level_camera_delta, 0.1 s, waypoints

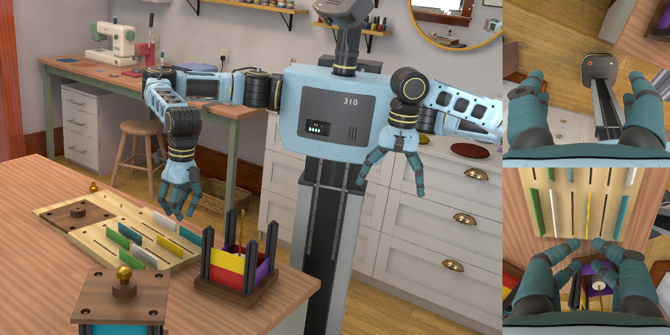R -125 567 1135, 0 100 -1, 62 1 78, 14, tips 19 -15 131, 19 15 131, -19 15 131, -19 -15 131. L 347 435 1089, 0 100 0, -96 0 29, 112, tips 19 66 131, 19 -66 131, -19 -66 131, -19 66 131. Base. Camera 712, 3 36 93, 100 -8 0

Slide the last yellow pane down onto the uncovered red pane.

R474570524501508500499t500500500i500499500m500500500r500500500 L500500500500500500500 B501500500
